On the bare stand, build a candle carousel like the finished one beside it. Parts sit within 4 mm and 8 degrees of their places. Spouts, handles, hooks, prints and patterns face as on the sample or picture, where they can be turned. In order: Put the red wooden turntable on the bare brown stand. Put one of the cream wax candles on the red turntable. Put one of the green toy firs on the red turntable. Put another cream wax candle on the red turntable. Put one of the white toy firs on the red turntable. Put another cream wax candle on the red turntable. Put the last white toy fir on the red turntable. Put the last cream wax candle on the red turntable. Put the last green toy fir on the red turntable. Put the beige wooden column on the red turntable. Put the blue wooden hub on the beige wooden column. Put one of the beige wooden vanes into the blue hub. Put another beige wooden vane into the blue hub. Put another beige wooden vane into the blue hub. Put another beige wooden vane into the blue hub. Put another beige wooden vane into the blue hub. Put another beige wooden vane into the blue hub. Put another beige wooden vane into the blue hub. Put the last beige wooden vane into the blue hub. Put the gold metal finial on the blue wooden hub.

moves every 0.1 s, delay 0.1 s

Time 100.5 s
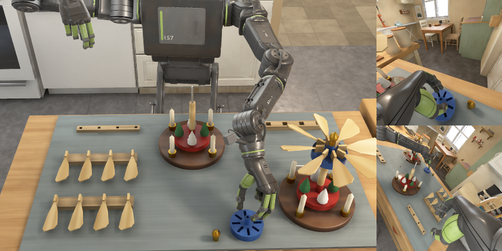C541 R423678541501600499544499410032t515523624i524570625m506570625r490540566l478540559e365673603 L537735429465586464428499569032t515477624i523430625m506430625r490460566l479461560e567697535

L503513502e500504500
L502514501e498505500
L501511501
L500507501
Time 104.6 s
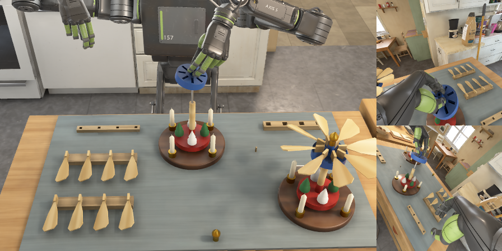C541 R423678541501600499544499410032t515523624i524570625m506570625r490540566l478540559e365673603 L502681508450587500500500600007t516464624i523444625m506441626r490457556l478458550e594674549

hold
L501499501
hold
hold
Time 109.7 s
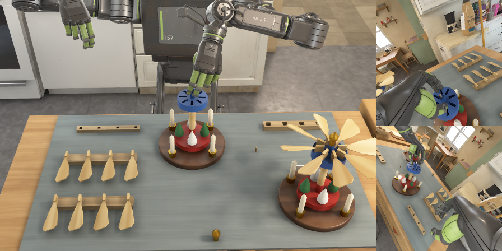C541 R423678541501600499544499410032t515523624i524570625m506570625r490540566l478540559e365673603 L503692508470595494505508600033t515477624i524430625m506430626r490459564l478461558e592672548

L537469517499510494500
L545475522500512493500r500501501l501500501
L549480525500514492500e532499529
L549485527500516491500
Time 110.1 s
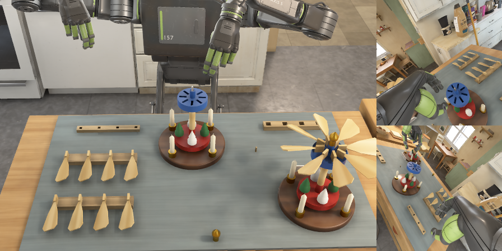C541 R423678541501600499544499410032t515523624i524570625m506570625r490540566l478540559e365673603 L520680515479598497521508597033t515477624i524430625m506430626r490460566l479461559e604671559

L549488528500516490500
L549491527500516491500
L549494524500515492500
L547498521500512492500
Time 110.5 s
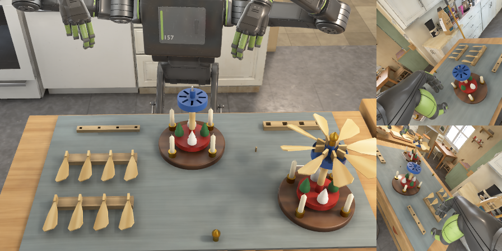C541 R423678541501600499544499410032t515523624i524570625m506570625r490540566l478540559e365673603 L542675527492600499545504589033t515477624i524430625m506430626r490460566l479461560e616675572

L538504516500509494500
L526507510500506496500
L513505504
hold
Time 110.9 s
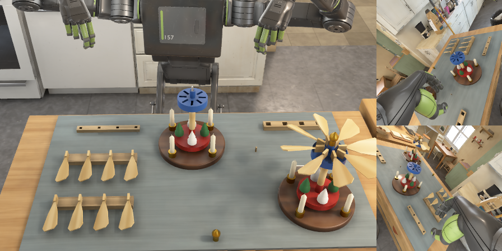C541 R423678541501600499544499410032t515523624i524570625m506570625r490540566l478540559e365673603 L557677533499600499555501583033t515477624i524429625m506430626r490460566l479461560e621679580

L499500500
hold
hold
hold
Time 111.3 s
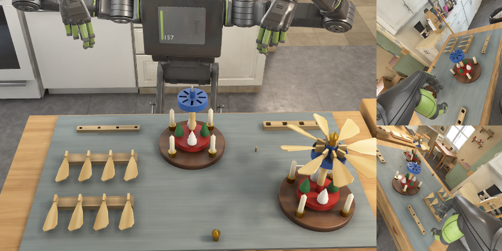C541 R423678541501600499544499410032t515523624i524570625m506570625r490540566l478540559e365673603 L557677533500600499555501583033t515477624i524429625m506430626r490460566l479461560e621679580

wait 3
B500499503
B499495512
B498490525
L498499501 B497486538
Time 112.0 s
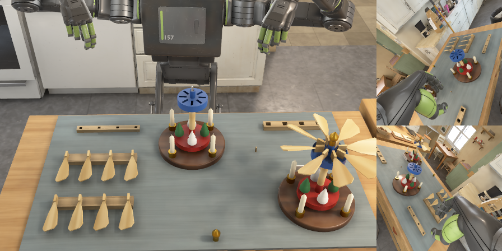C541 R425678538501600499547499412032t515523624i524570625m506570625r490540566l478540559e364673599 L559678535499600499552501585033t515477624i524429625m506430626r490460566l479461560e621679585

B496481549
B495477558
B495474566
B495473571
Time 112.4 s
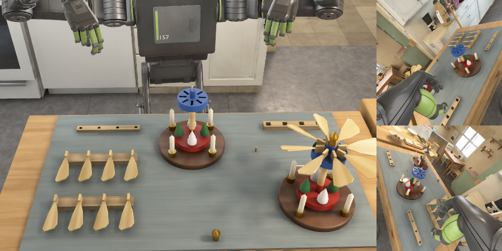C541 R431678530501600499562499421032t515523624i524570625m506570625r490540566l478540559e361673579 L564677550500600499537501593033t515477624i524429625m506430626r490460566l479461560e617679610

B495471575
B495471575
B495472574
B495474569
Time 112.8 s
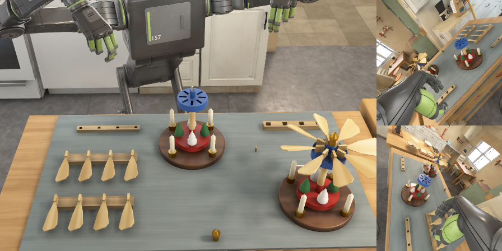C541 R442678520501600500578499437032t515523624i524570625m506570625r490540566l478540559e363673552 L566677570500600499514501599033t515477624i524429625m506430626r490460566l479461560e605679640

B496476562
B496479554
B496483544
B497487533
